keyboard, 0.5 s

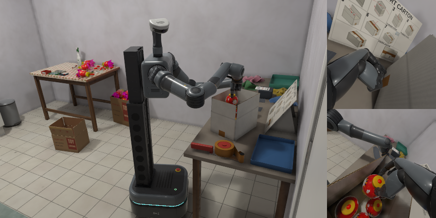R 425 573 1487, -8 100 6, 46 -2 89, 22, tips 16 19 123, 26 69 125, 6 45 64, -14 42 57. L 568 725 1609, -33 43 -84, -94 -23 25, 0, tips 23 -44 81, 24 -47 124, 6 -44 75, -13 -41 67. Base. Camera 820, -2 40 91, 100 5 0

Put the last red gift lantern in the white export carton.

R> a7 f101 w9 q2 x16
